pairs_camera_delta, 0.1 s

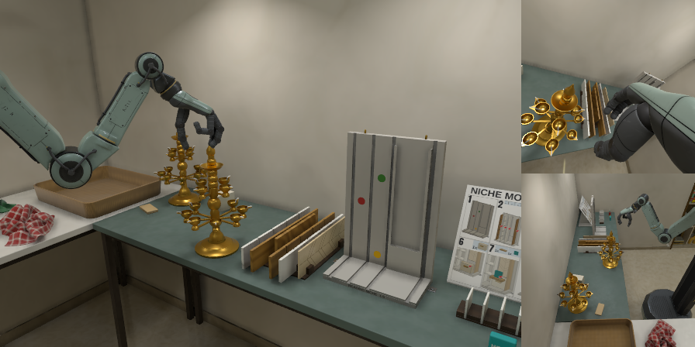R -185 -92 1241, 3 96 29, 94 -12 30, 60, tips 19 17 148, 31 95 150, 9 96 149, -13 48 80. Base. Camera 1484, -3 -96 -29

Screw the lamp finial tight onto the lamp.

done
